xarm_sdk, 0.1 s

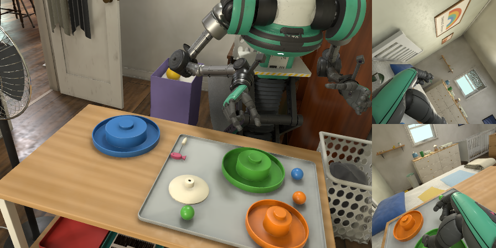R 485 -220 178, 74 38 -55, 49 -87 7, 38, tips 15 11 124, 15 83 125, 6 44 75, -10 40 66, -21 39 59. L 410 86 259, 46 -87 17, -88 -47 -4, 96, tips 15 12 123, 21 -106 124, 4 -106 125, -13 -107 122, -28 -104 102. Base. Camera 1243 -466 655, -84 7 -54, 4 100 7
right.set_servo_cartesian([484.5, -219.6, 178.4, 172.8, -56.2, 35.4])
right.set_gripper_position(336)
right.move_thumb(15.0, 10.5, 124.3)
right.move_index(14.6, 82.9, 125.2)
right.move_middle(5.7, 44.0, 74.5)
right.move_ring(-10.1, 39.8, 66.2)
right.move_little(-21.0, 39.4, 59.2)
left.set_servo_cartesian([410.3, 86.3, 259.0, -14.0, -79.8, 132.2])
left.set_gripper_position(850)
left.move_thumb(15.0, 12.0, 123.1)
left.move_index(21.1, -105.6, 124.2)
left.move_middle(4.0, -106.2, 125.3)
left.move_ring(-12.6, -106.9, 121.5)
left.move_little(-28.1, -104.4, 102.2)
base.move(0.0, 0.0, 0.0)

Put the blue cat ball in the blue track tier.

right.set_servo_cartesian([492.8, -161.9, 165.6, 175.4, -49.7, 33.4])
right.set_gripper_position(333)
right.move_thumb(15.3, 11.3, 124.3)
right.move_index(14.5, 82.9, 125.3)
right.move_middle(5.7, 43.9, 74.4)
right.move_ring(-10.2, 39.8, 65.9)
right.move_little(-20.7, 39.4, 59.2)
left.set_servo_cartesian([410.5, 87.0, 259.0, -13.9, -79.7, 132.0])
